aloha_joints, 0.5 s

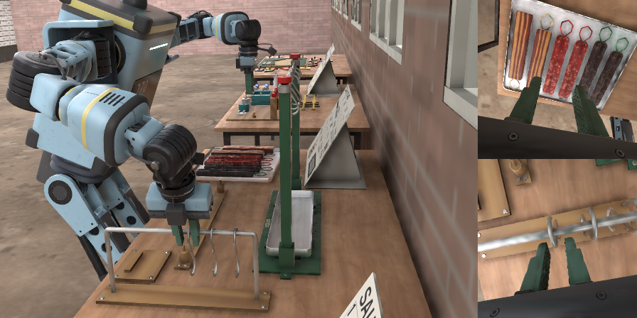R joints 111 87 -110 75 116 -75 -110, 369 -606 147, 0 35 -94, 100 1 0, 20. L joints 138 77 -113 129 95 -88 50, 368 354 273, 0 1 -100, 0 -100 -1, 40. Torso joints 442. Base. Camera 617 -1490 576, -15 95 -29, 99 15 -4
[2.403, 1.341, -1.974, 2.245, 1.658, -1.542, 0.879, 0.36, 1.941, 1.526, -1.919, 1.311, 2.027, -1.316, -1.924, 0.18, 0.442, 0.000, 0.000, 0.000]

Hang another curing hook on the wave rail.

[2.403, 1.342, -1.974, 2.246, 1.658, -1.542, 0.879, 0.36, 1.932, 1.526, -1.921, 1.315, 2.029, -1.304, -1.925, 0.00, 0.442, 0.000, 0.000, 0.000]
